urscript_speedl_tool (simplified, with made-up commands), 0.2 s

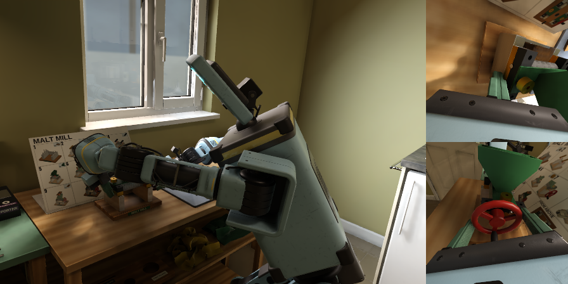R -223 527 1205, -76 33 -56, -65 -38 66, 99. L -359 541 1072, 29 91 29, 64 -41 65, 0. Base. Camera 627, 2 28 96, 100 -7 0

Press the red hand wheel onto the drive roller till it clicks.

right: speedl(in_tool([0.001, 0.001, 0.004, 0.00, 0.00, 0.00]), a=5)
right: rq_move(49)
left: speedl(in_tool([0.000, 0.004, 0.007, 0.00, 0.00, 0.00]), a=5)
left: rq_move(255)
set_base([0.001, 0.001, 0.00])
